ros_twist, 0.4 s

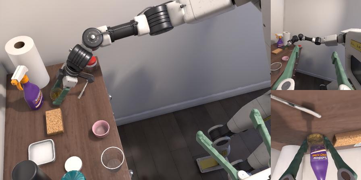R 869 -357 26, 57 0 -82, 0 100 0, 60. L 427 142 403, 5 -100 -7, -99 -6 15, 124. Camera 706 338 905, -16 -57 -80, -96 28 0

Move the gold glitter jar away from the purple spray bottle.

right_twist: {linear: {x: -0.050, y: 0.024, z: 0.057}, angular: {x: 0.00, y: 0.00, z: 0.00}}
right_gripper: {position: 0.055}
left_twist: {linear: {x: 0.000, y: 0.000, z: 0.000}, angular: {x: 0.00, y: 0.00, z: 0.00}}
left_gripper: {position: 0.124}
